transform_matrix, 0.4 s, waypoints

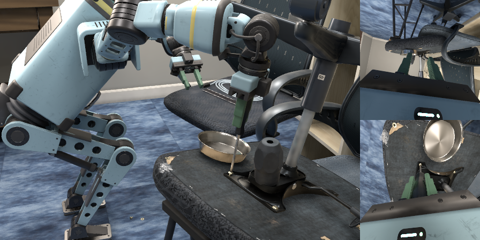R 364 -719 813, -11 7 -99, 74 67 -4, 26. L 419 -226 706, 4 -87 -50, 100 5 0, 40. Camera -22 -1484 1227, 27 86 -44, 96 -29 1
right matrix: -0.660 0.743 -0.111 0.364 0.741 0.668 0.068 -0.719 0.125 -0.037 -0.991 0.813; gripper: 0.026
left matrix: -0.025 0.999 0.044 0.419 0.497 0.050 -0.866 -0.226 -0.867 0.001 -0.498 0.706; gripper: 0.040

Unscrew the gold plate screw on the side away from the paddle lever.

right matrix: -0.990 -0.069 -0.126 0.362 -0.076 0.996 0.052 -0.723 0.121 0.061 -0.991 0.809; gripper: 0.000
left matrix: -0.024 0.999 0.044 0.419 0.496 0.050 -0.867 -0.227 -0.868 0.001 -0.496 0.707
